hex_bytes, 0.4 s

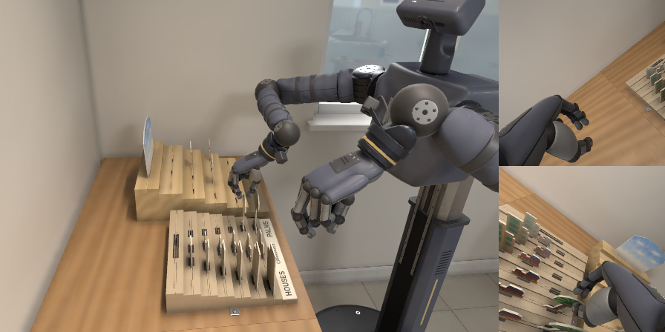R 16 576 972, -2 100 3, -100 -2 1, 12, tips 14 31 124, 24 58 127, 6 60 125, -10 42 57, -22 41 51. L 132 347 495, 0 100 0, 99 0 15, 19, tips 15 -30 124, 24 -64 125, 7 -64 125, -10 -40 66, -21 -39 60. Base. Camera 1549, 2 45 89, 100 -6 0

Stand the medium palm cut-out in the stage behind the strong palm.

5B39325FA81381F75DCD580C80F80080482180780080C8018017E484280A7F084A800800800800800800CC1800800800800800800800800800800800800800800800800800800
